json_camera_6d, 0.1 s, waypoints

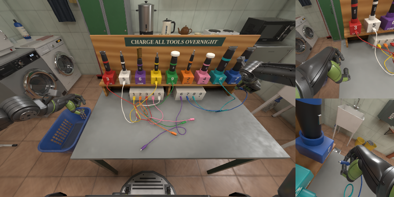R 583 -56 627, 3 47 88, 100 -4 -1, 1, tips 17 34 107, 19 53 109, 6 45 63, -10 42 56, -22 41 51. L -333 48 524, 44 50 74, 28 71 -65, 17, tips 17 -24 106, 17 -69 108, 7 -43 74, -10 -40 66, -21 -40 59. Base. Head 0 46. Camera 556, 0 -70 -72
{"right": {"position": [0.583, -0.056, 0.627], "rotation": [-0.029, -0.883, 0.468, 0.999, -0.040, -0.015], "gripper": 0.001, "thumb": [0.017, 0.034, 0.107], "index": [0.019, 0.053, 0.109], "middle": [0.006, 0.045, 0.063], "ring": [-0.010, 0.042, 0.056], "little": [-0.022, 0.041, 0.051]}, "left": {"position": [-0.333, 0.048, 0.524], "rotation": [0.854, -0.492, -0.171, 0.280, 0.710, -0.646], "gripper": 0.017, "thumb": [0.017, -0.024, 0.106], "index": [0.017, -0.069, 0.108], "middle": [0.007, -0.043, 0.074], "ring": [-0.010, -0.040, 0.066], "little": [-0.021, -0.040, 0.059]}, "base": [0.000, 0.000, 0.000], "head": [0.000, 0.801]}

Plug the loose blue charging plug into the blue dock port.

{"right": {"position": [0.585, -0.066, 0.634], "rotation": [0.013, -0.923, 0.384, 0.999, -0.007, -0.052], "gripper": 0.000, "thumb": [0.021, 0.055, 0.092], "index": [0.025, 0.029, 0.090], "middle": [0.006, 0.045, 0.062], "ring": [-0.010, 0.041, 0.057], "little": [-0.021, 0.041, 0.052]}, "left": {"position": [-0.333, 0.048, 0.525], "rotation": [0.851, -0.500, -0.162, 0.293, 0.707, -0.644], "gripper": 0.017, "thumb": [0.016, -0.024, 0.107], "index": [0.017, -0.070, 0.108], "middle": [0.007, -0.044, 0.073], "ring": [-0.010, -0.040, 0.066], "little": [-0.021, -0.040, 0.059]}, "base": [0.000, 0.000, 0.001], "head": [-0.002, 0.800]}
